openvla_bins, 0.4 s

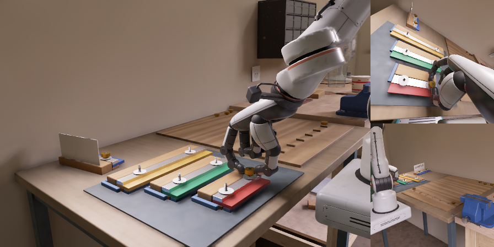R 146 113 693, 4 97 24, -45 -19 87, 0, tips 11 50 155, 37 80 157, 9 63 99, -14 59 88, -30 57 79. Camera 317, -4 -97 -24

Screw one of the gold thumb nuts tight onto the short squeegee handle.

128 128 128 128 128 128 0 133 126 127 124 130 128 128 128 128 128 128 128 128 128 128
